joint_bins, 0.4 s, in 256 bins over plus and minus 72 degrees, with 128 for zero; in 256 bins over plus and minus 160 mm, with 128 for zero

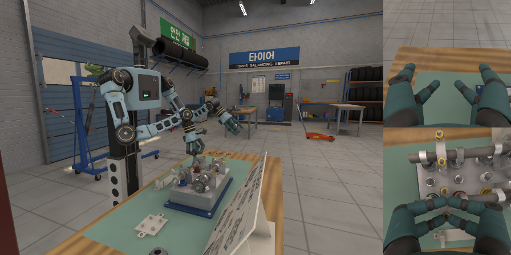R joints 18 13 -46 107 6 -97 142, 445 -59 147, 34 -2 -94, -9 -100 -1, 0, tips 19 -7 109, 19 7 108, -19 9 110, -19 -10 110. L joints 18 20 -21 107 6 -76 117, 592 204 245, 70 3 -71, 2 -100 -2, 112, tips 19 66 131, 19 -66 131, -19 -22 132, -19 23 131. Torso joints 866. Base. Camera 806 -949 463, -40 90 -17, 91 41 -1

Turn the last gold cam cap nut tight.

132 138 126 132 148 139 92 31 128 124 128 128 133 129 128 133 129 128 123 129 128 128 128 129 128 128 128 255 128 128 128 128 128 128 128 128 128 128 128 128 128 128 128 128
